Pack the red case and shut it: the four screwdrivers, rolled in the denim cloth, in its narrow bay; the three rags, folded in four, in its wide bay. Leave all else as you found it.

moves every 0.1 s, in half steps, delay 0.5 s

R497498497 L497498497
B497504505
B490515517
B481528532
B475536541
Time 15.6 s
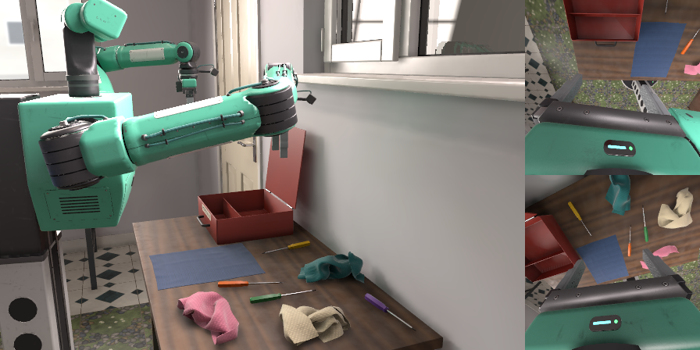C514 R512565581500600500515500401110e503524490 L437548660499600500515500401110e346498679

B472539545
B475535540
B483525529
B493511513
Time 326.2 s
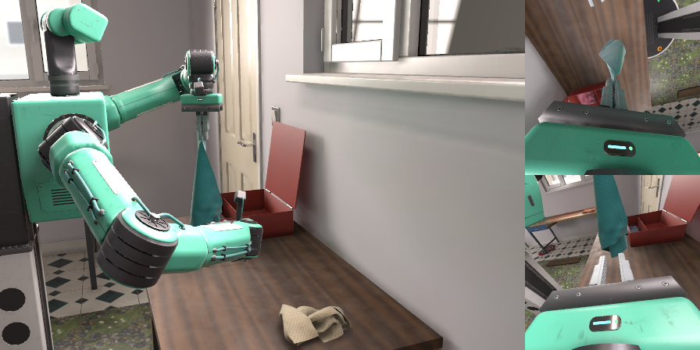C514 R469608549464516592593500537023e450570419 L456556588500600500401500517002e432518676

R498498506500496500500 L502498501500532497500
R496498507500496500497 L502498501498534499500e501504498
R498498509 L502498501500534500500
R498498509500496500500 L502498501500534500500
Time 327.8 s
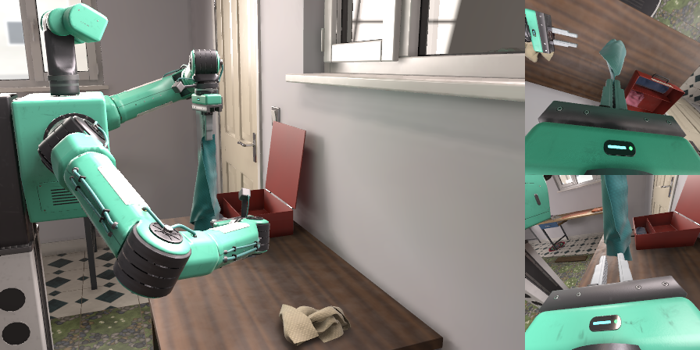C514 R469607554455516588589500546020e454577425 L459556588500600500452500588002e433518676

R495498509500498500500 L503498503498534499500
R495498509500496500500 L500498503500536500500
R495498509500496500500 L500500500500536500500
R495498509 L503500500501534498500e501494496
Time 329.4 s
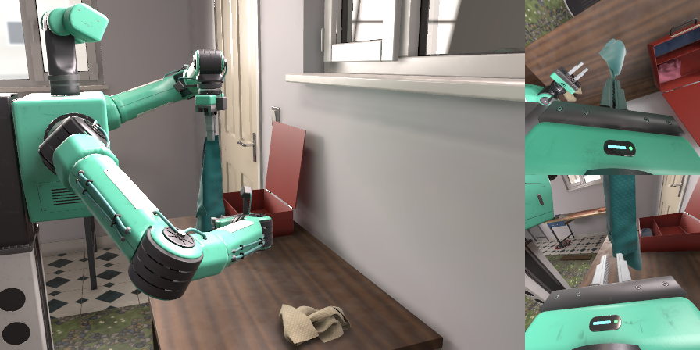C514 R467608559449515585586500552017e458580430 L462556587500600500530500596002e434518674

R494498508 L497498500501522498500e501502498
R496498507501498498500 L499498502500520500500
R495498506 L499498502498518499500
R495498506500498500500 L499498502498516499500
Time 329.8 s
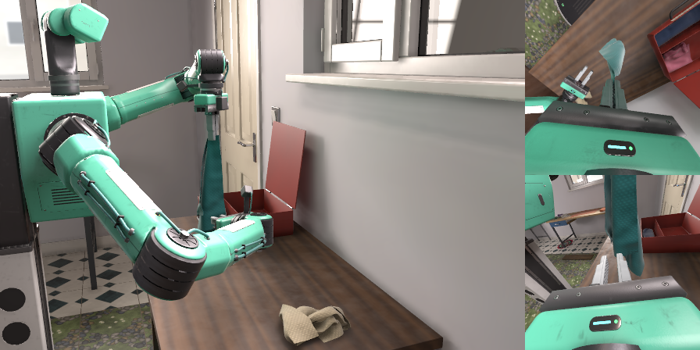C514 R467608560447515584585500553017e459581431 L463556587500600500548500587002e435520674

R496498505 L499498502500514500500
R497498503 L499498502500512500500
hold
L497498500500502500500
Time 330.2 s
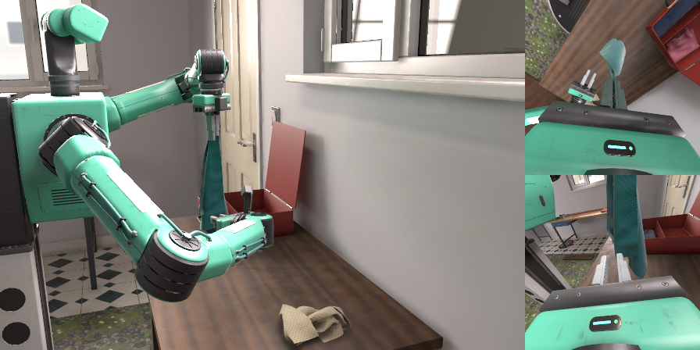C514 R467607561446514583584499555017e460583432 L463556587500600500562500578002e435520673

hold
L496500502
hold
hold
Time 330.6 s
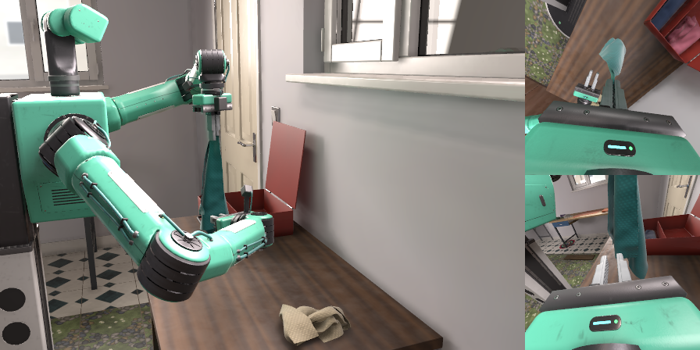C514 R467607562445514583583500555017e460583433 L464556587500600500570500572002e436522673

hold
hold
hold
hold
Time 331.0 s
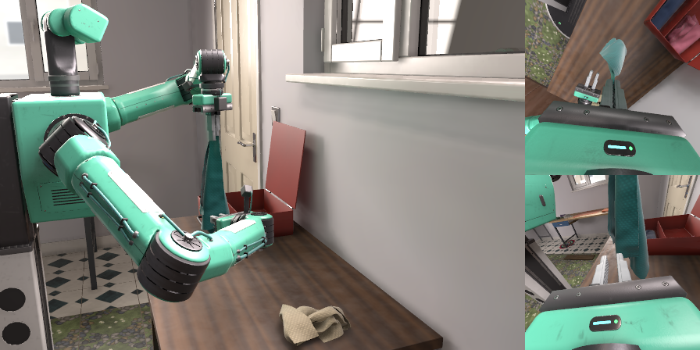C514 R467607562445514583583500555017e460583433 L464556587500600500570500572002e436522673

hold
hold
hold
hold
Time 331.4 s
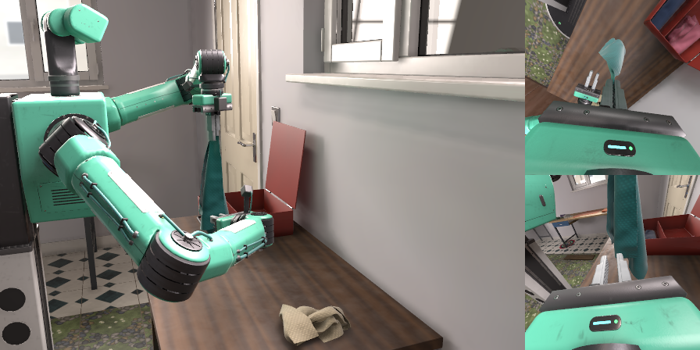C514 R467607562445514583583500555017e460583433 L464556587500600500570500572002e436522673

hold
hold
hold
hold
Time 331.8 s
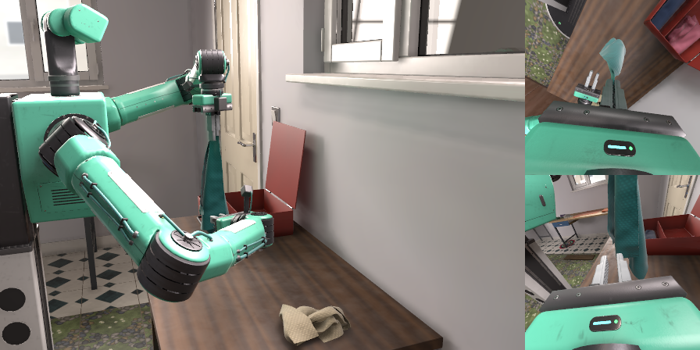C514 R467608562445514583583500555017e460583433 L464556587500600500570500572002e436522673

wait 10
R483496523500500500497
R468496541e518510525
R463496550
R466494547
R468494541
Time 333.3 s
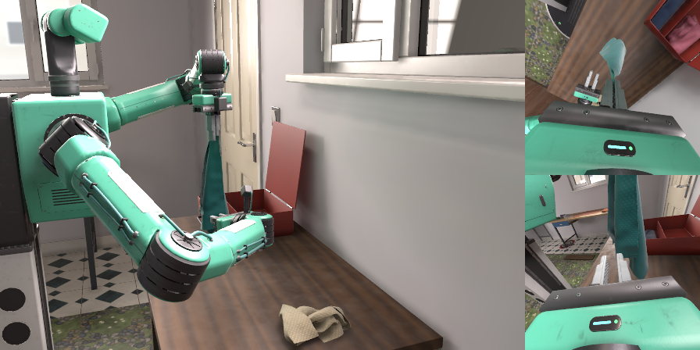C514 R467607562445514583583500555017e460583433 L464556587500600500570500572002e436522673

R473498535
R478500529
R481498526
R485498524
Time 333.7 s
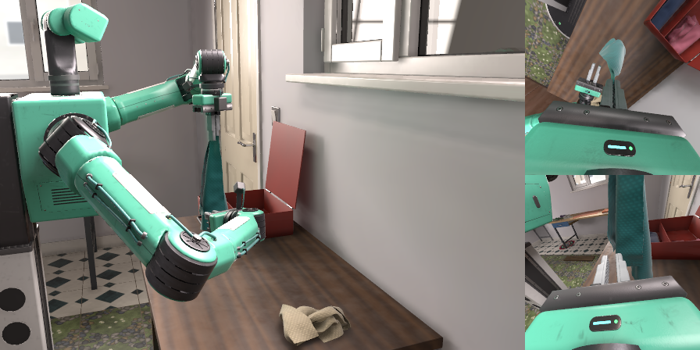C514 R460607571445513583583500555014e463585437 L464556587500600500570500572002e436522673

R486500520e513502519
R487500518
R489500517
R488502514
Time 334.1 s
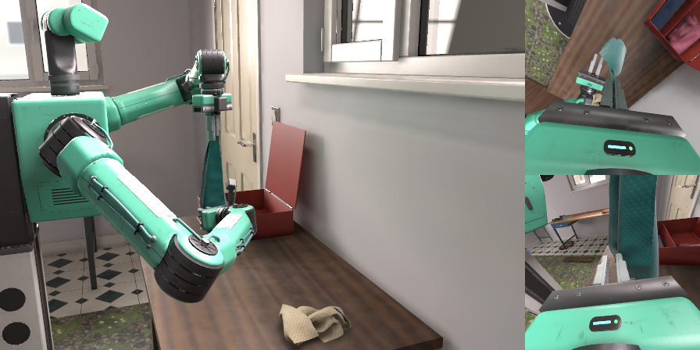C514 R455607578445513583583500555014e465589442 L464556587500600500570500572002e436522673

R491502511
R495500506
hold
hold
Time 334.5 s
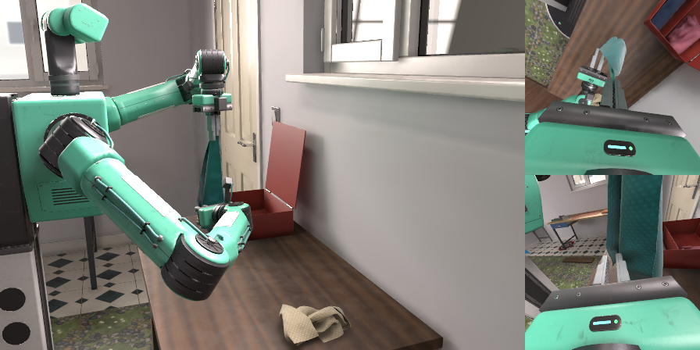C514 R453607582445513583583500555014e467590446 L464556587500600500570500572002e436522673

hold
hold
hold
hold
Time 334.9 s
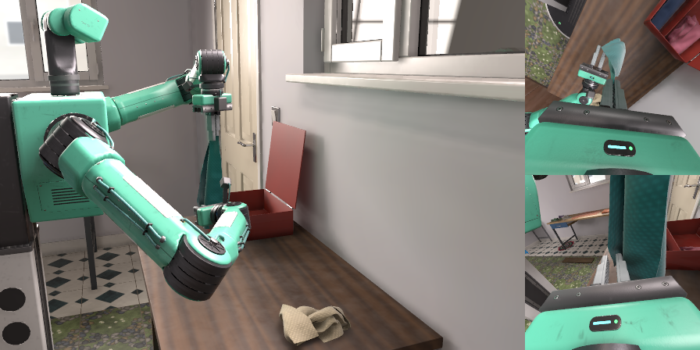C514 R452607584445513583583500555014e468591447 L464556587500600500570500572002e436522673

hold
hold
hold
hold
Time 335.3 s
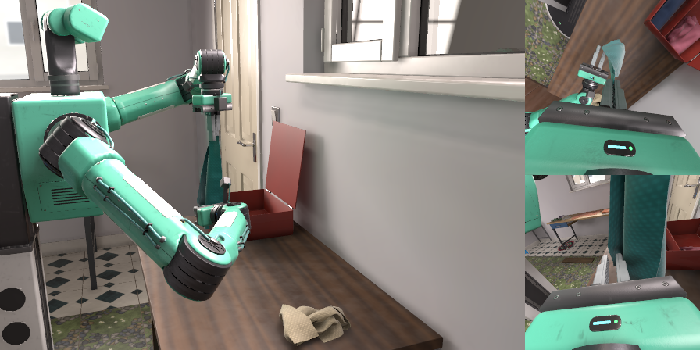C514 R452607584445513583583500555014e468591447 L464556587500600500570500572002e436522673

hold
hold
hold
hold
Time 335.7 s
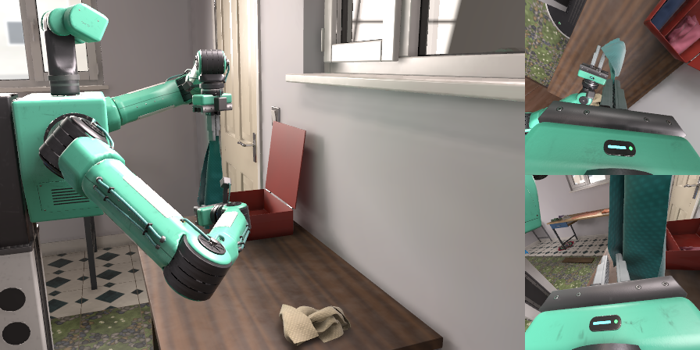C514 R452607584445513583583500555014e468591447 L464556587500600500570500572002e436522673

hold
hold
hold
hold
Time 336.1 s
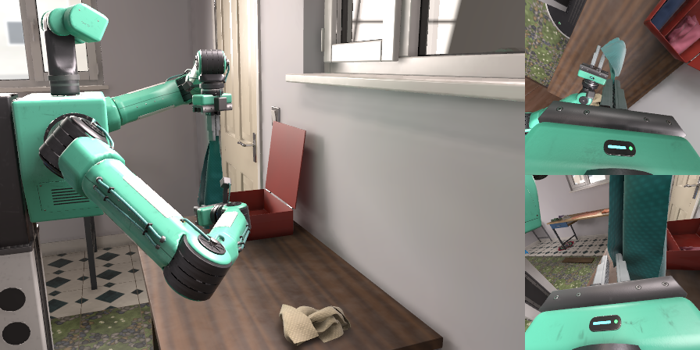C514 R452607584445513583583500555014e468591447 L464556587500600500570500572002e436522673

hold
hold
hold
hold
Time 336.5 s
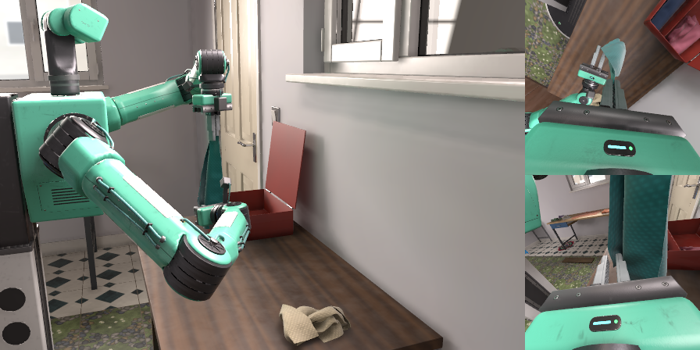C514 R452607584445513583583500555014e468591447 L464556587500600500570500572002e436522673

hold
R496500505498500499497
R495502509498500499495
R495502509
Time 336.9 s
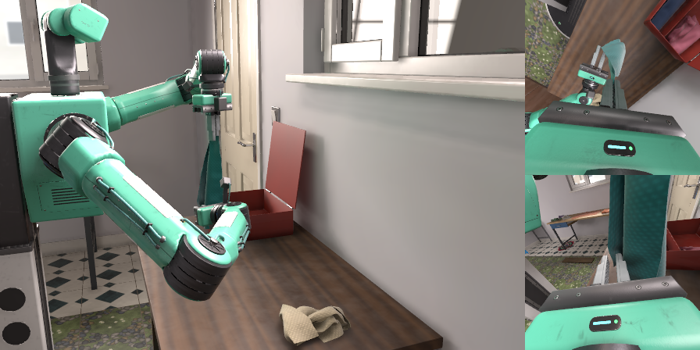C514 R452607584445513583583500555014e468591447 L464556587500600500570500572002e436522673

R498502506500500500497
R497500503
R497498503500500500505
hold
R497498503500500500495
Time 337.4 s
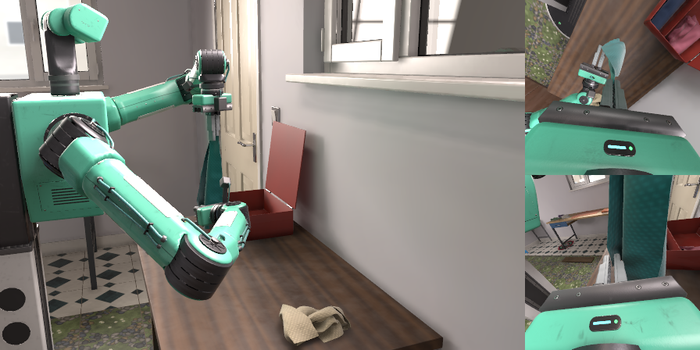C514 R451608585445514582583500555007e468591448 L464556587500600500570500572002e436522673

hold
hold
hold
hold
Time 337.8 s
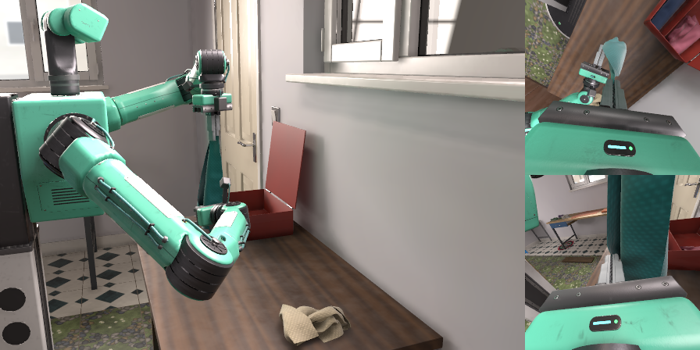C514 R451608585445514582583500555003e469591449 L464556587500600500570500572002e436522673

hold
hold
hold
R501498493497502497500 L496498502500488500500
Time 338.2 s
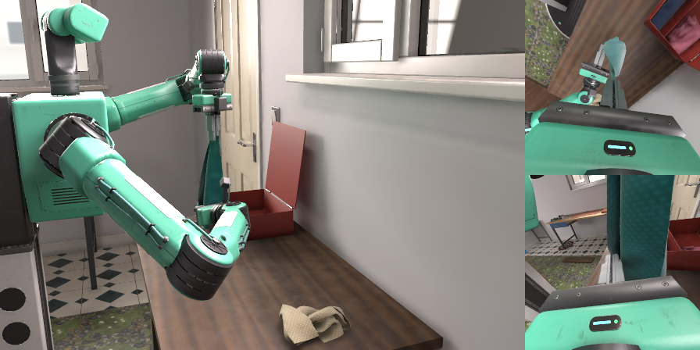C514 R451608586445514582583500555002e469591449 L464556587500600500570500572002e436522673

R503498484495502496500 L495500503500478500500
R504498483495504496500 L492500504500474500500
R504496483493504496500 L492500504500472500500
R504496483493504496500 L492500504500472500500e492488506
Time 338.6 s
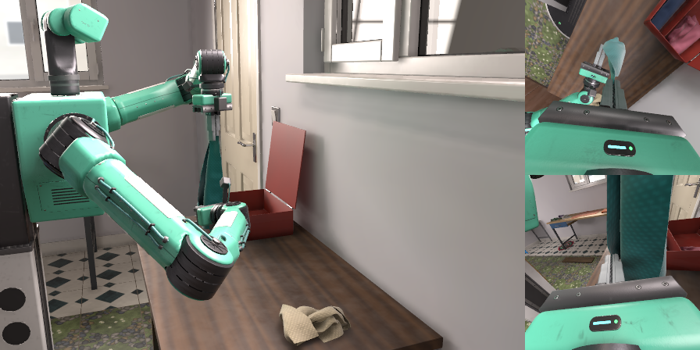C514 R451608586445514582583500555002e469591449 L464556587500600500570500572002e436522673

R504498483493504496500 L492502506500470500500
R503496481494504495500 L492502506500468500500
R506494481494504495500 L490502505500468500500
R506494481493504496500e501470483 L489504507500468500500
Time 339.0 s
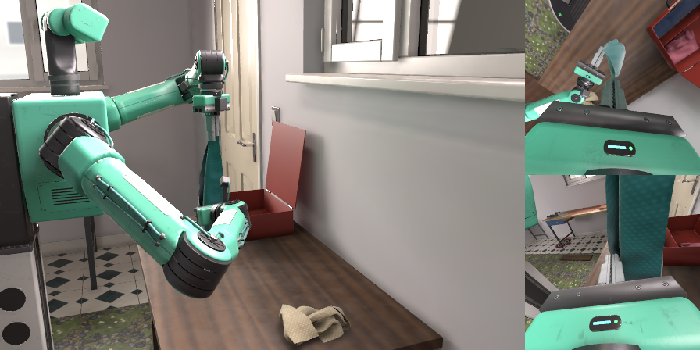C514 R452608582448518583585500553002e468589446 L463557587500600500557500582002e435521674

R504494480491504495500 L491504508500468500500
R504494480490504494500 L491504508500466500500
R506494481490504494500 L489504507500466500500
R503494481488504495500 L488506508499466502500
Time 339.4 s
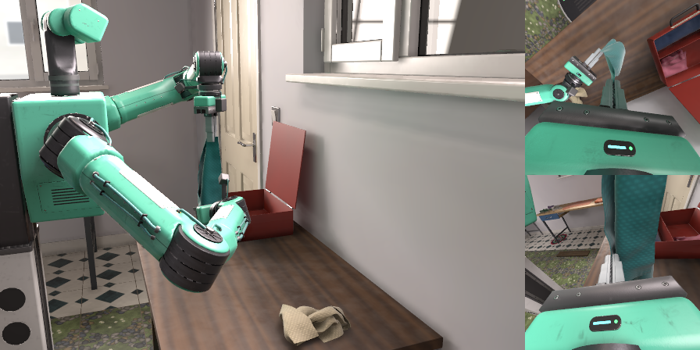C514 R454607578451524584586500551002e468584442 L462558588500600500536500593002e434519675

R504494480487504494500 L488506508497464500500e488496514
R502494479485502493500 L488508511497464500500e486492514
R502492479485502493500 L488510511500464500500
R504492480485504493500 L488510511500464500500
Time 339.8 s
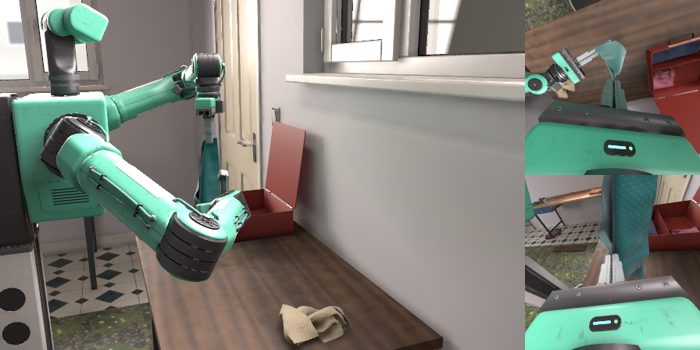C514 R456606573455532583588500548002e467577438 L460559589500600500511500599002e432518677

R504490480485504493500 L488510511497464500500
R504490480485504493500 L487512512497464500500
R501490480485504493500 L487512512497464500500
R503488481485504493500 L485512511499464502500
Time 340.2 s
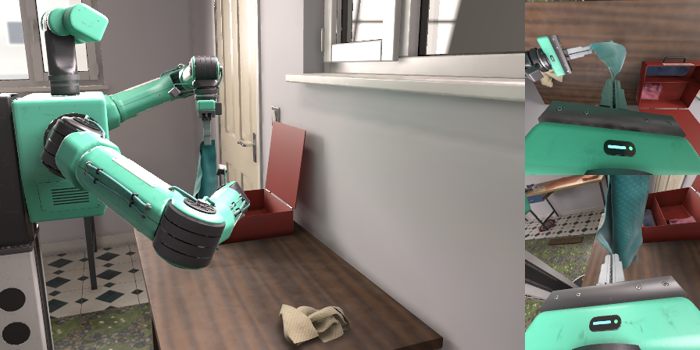C514 R457605569458542581589500546002e467570434 L458561591500600499484501599002e429517679

R504488483484504491500 L485514511499464502500e487496512
R504488483482504493500 L488514511497464500500
R503488484481504492500 L487514512497464500500
R503486484481504492500e509470505 L485516511499464502500
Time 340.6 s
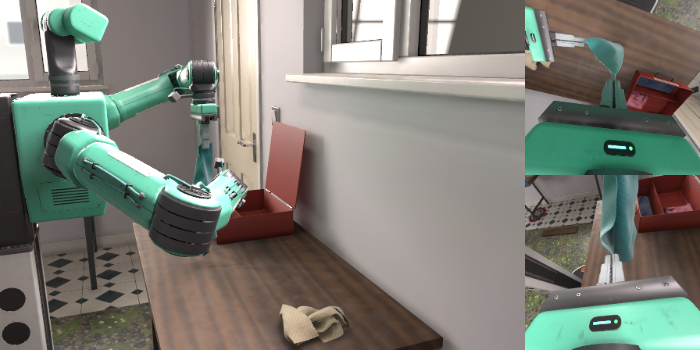C514 R459603564464553577590501543002e466563431 L456564593501600497457503590002e427517683

R503484484481504492500e509472505 L485518511499464502500
R501484483481504492500 L487518510496466502500
R501484483480504493500 L487518510496466502500
R503484487480504493500 L485520511497466500500
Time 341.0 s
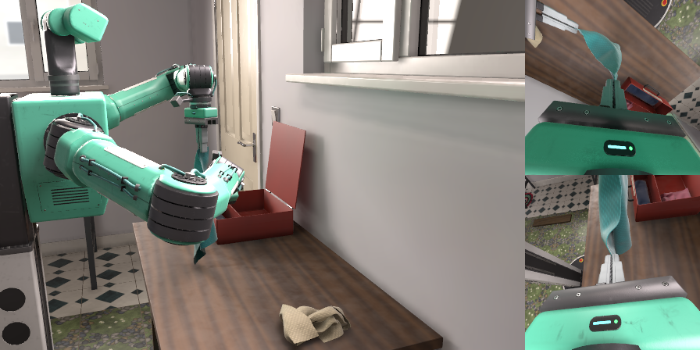C514 R460601559469564570592500540002e466558429 L453567596501600496433504574002e424516686

R502482488481504492500 L487518512497466500500
R501482490481504492500 L487518510496466502500
R501482490480504493500 L488518508496466502500e487504512
R501482493480504493500 L488516508499468502500e488500511
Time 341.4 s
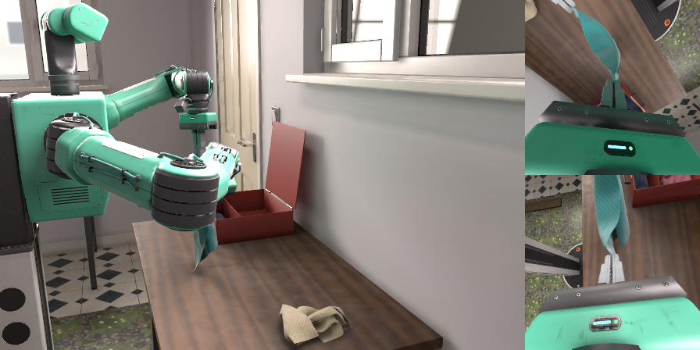C514 R461598555476576561593500537002e467552430 L451571598501600494416504553002e421517689

R500484494481502492500 L489516507496468502500e488504511
R498484496480500493500 L490516505496468502500
R500484497480500493500 L489514507496468502500
R500484497480500493500 L492512506496470502500
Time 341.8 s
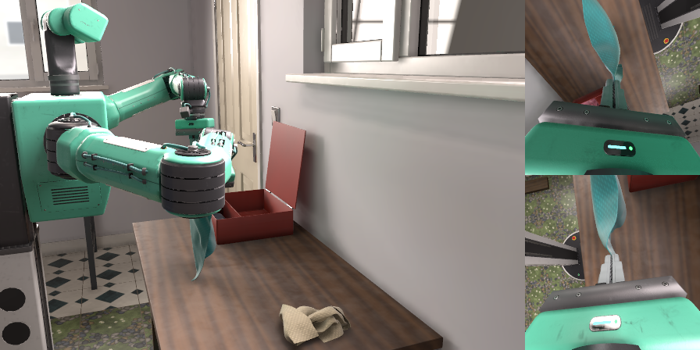C514 R462594553482585549594500534002e470548433 L448576600502600492404504529002e418519692

R498484496481500494500 L490514505495470503500
R498484496482500493500 L490514505497472503500
R498484496482500493500e520472532 L492512504497472503500
R500484494484502494500e516472534 L493510502496474502500
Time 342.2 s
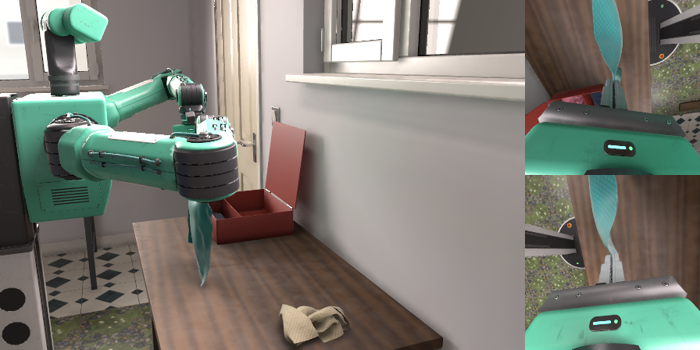C514 R463590551488593536595500532002e475543439 L446580601503599490400504504002e415519694

R500486494484500494500e515478529 L493510502496476502500
R498490499490500497500e511488517 L494506500499486502500
R497496500e504496508 L497502500500496500500
hold
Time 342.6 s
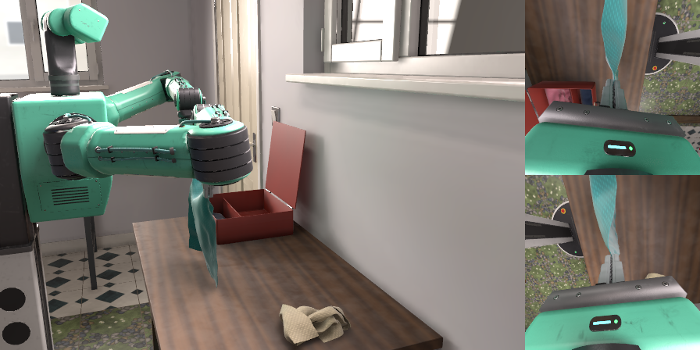C514 R463587551493597522595500532002e480538446 L445583602504599488402502482002e413521696

hold
hold
hold
hold
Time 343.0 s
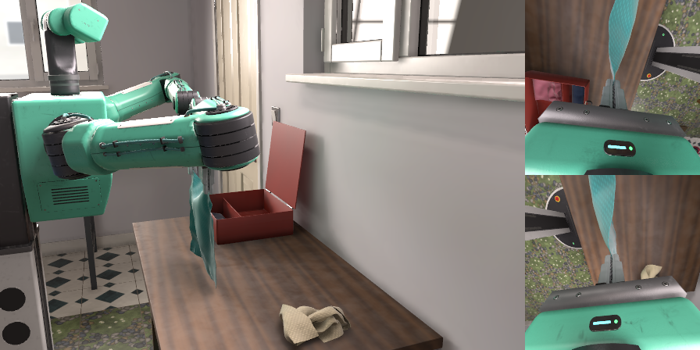C514 R463585550496599513595500532002e483533452 L444585603504599487405500468002e412522697

L497498500
hold
hold
hold
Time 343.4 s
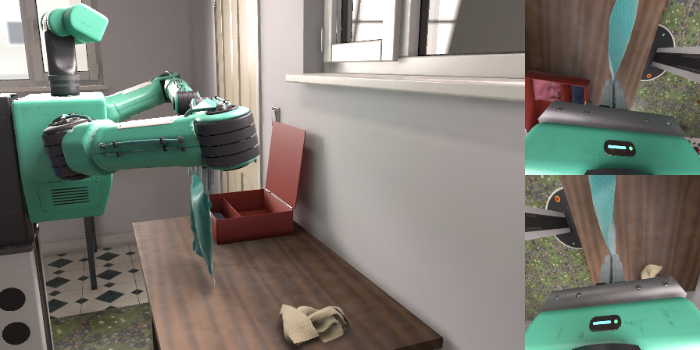C514 R463585550496599513595500532002e483533452 L444585603504599487405500468002e412522697

hold
hold
hold
hold
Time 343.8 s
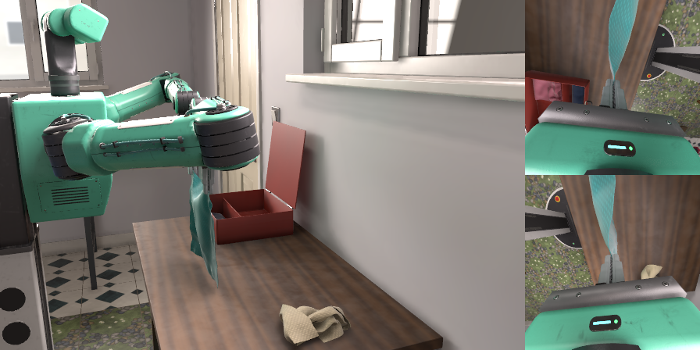C514 R463585550496599513595500532002e483533452 L444585603504599487405500468002e412522698

hold
hold
hold
hold
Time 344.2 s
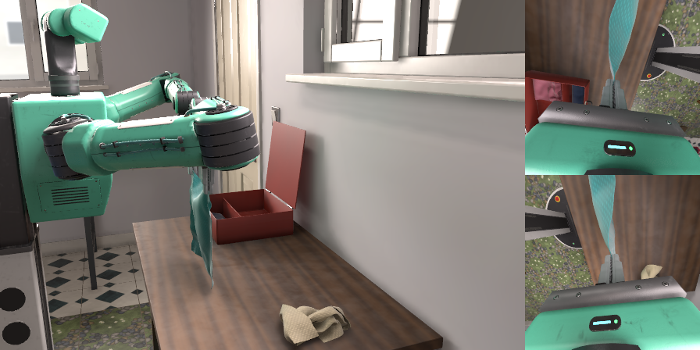C514 R463585550496599513595500532002e483533452 L444585603504599487405500468002e412522698

R506510502 L505510504
R513522503 L512520508
R517526504 L518524510
R522526505 L521524510
